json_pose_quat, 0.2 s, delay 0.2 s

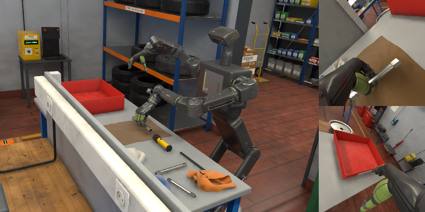R 325 -509 1134, 1 0 -100, 65 -76 0, 96, tips 15 -12 123, 21 106 124, 4 106 125, -13 107 122, -28 104 102. L 471 -171 895, 0 1 -100, -100 3 0, 14, tips 16 -30 125, 21 -59 126, 4 -58 126, -13 -58 121, -27 -55 109. Base. Camera 1355 1311 1670, -52 -77 -36, -84 53 8
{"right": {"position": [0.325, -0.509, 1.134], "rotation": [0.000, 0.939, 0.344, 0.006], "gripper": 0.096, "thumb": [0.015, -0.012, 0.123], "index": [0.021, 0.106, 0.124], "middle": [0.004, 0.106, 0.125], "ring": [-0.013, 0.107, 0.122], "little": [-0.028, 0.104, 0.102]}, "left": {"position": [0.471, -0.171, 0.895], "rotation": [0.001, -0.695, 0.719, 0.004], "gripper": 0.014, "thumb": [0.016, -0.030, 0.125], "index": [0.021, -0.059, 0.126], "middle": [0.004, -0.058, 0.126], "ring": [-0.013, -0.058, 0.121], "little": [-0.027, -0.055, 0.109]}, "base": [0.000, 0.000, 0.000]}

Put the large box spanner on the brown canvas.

{"left": {"position": [0.472, -0.177, 0.875], "rotation": [-0.001, -0.698, 0.716, -0.001], "gripper": 0.000, "thumb": [0.015, -0.048, 0.119], "index": [0.020, -0.049, 0.122], "middle": [0.004, -0.051, 0.122], "ring": [-0.012, -0.057, 0.121], "little": [-0.028, -0.054, 0.109]}}
